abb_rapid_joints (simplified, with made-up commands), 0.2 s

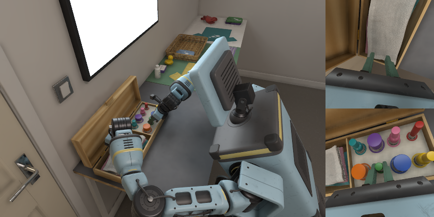R joints 139 33 -102 110 -117 74 -97, 606 -118 55, 58 1 -81, 1 -100 -1, 18. L joints 136 37 -86 89 87 -91 -38, 625 208 116, 25 0 -97, -97 -1 -25, 31. Torso joints 259. Base. Camera 205 697 899, 28 -71 -64, -93 -36 -2
T_ROB_R: MoveAbsJ [139.0,32.8,-102.5,109.8,-117.1,73.6,-96.9], v10, fine, tool0;
T_ROB_R: g_MoveTo 18.2;
T_ROB_L: MoveAbsJ [136.5,37.2,-86.3,88.7,87.1,-91.4,-37.9], v10, fine, tool0;
T_ROB_L: g_MoveTo 30.8;
Set_torso [259.3];
Set_base [0.0,0.0,0.0];

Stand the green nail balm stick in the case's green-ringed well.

T_ROB_R: MoveAbsJ [139.0,32.4,-102.7,109.7,-117.5,73.8,-96.8], v10, fine, tool0;
T_ROB_R: g_MoveTo 33.2;
